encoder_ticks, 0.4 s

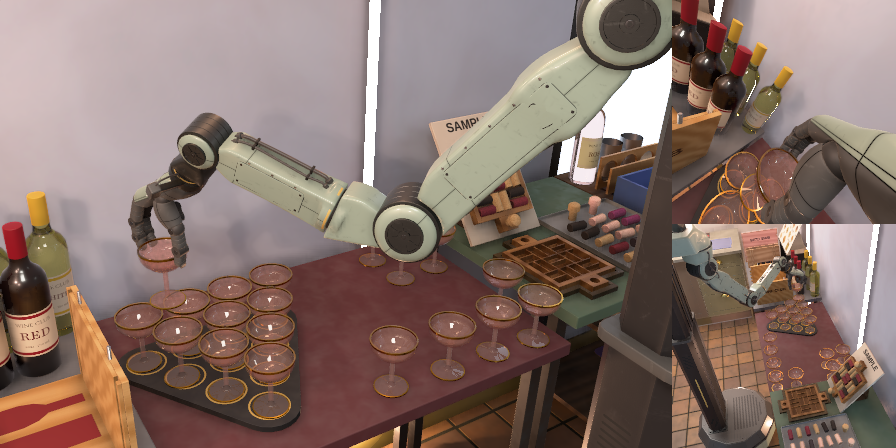R joints -43 32 79 -16 -78 25, 613 454 999, 0 0 -100, 96 30 0, 78, tips 19 7 149, 31 104 150, 8 104 150, -13 51 68. Torso joints 748. Base. Camera -546 779 1638, 77 -45 -45, -50 -87 2
1554,2414,2952,1867,1159,2330,78,19,7,149,31,104,150,8,104,150,-13,51,68,748,0,0,2048

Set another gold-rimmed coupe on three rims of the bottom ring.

1549,2412,2941,1865,1173,2338,63,19,21,149,30,96,150,8,97,150,-13,51,68,748,0,0,2048
